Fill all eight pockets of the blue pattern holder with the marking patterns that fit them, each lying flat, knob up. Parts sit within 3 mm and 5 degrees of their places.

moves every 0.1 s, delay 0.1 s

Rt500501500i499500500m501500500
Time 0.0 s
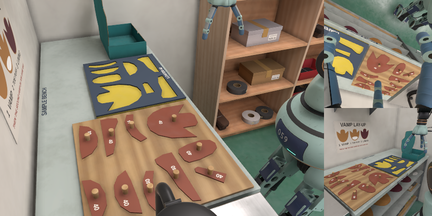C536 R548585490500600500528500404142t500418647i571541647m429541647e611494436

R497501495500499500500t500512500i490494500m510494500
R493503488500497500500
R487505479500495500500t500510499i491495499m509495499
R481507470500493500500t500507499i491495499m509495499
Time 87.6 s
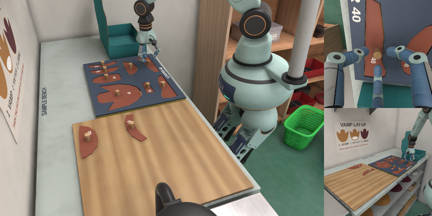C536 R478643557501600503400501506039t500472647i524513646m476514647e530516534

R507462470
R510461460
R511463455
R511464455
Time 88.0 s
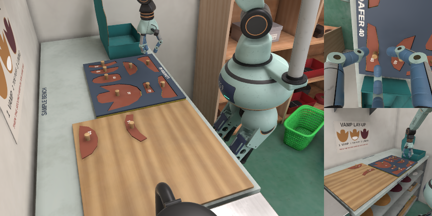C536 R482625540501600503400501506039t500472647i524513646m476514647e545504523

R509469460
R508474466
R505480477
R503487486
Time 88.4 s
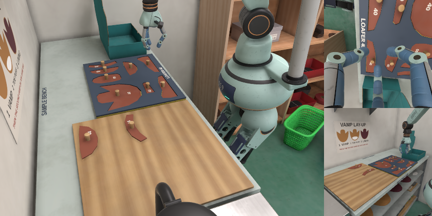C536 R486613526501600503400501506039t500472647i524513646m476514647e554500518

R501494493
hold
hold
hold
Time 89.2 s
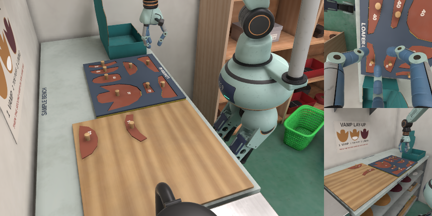C536 R486611524502600502400501506039t500472647i524513646m476514647e557499517

hold
hold
hold
hold
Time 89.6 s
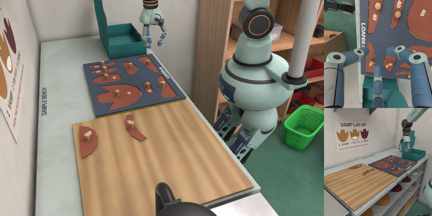C536 R486611524502600502400501506039t500472647i524513646m476514647e557499517

done
